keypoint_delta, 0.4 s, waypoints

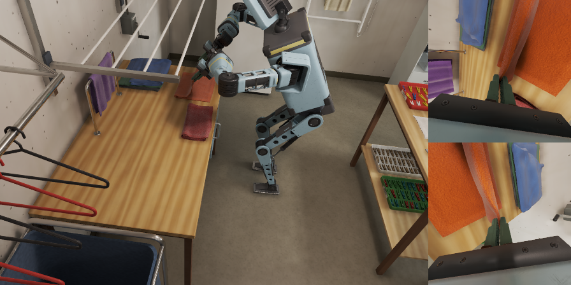R -16 1079 1897, -66 74 8, -74 -67 11, 5. L -49 1079 1672, -67 74 8, 74 67 -9, 6. Base. Camera 1994, 4 69 73, 100 -6 0

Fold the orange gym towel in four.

R536533495498499501505505500 L537532496505505499498499500 B500500500
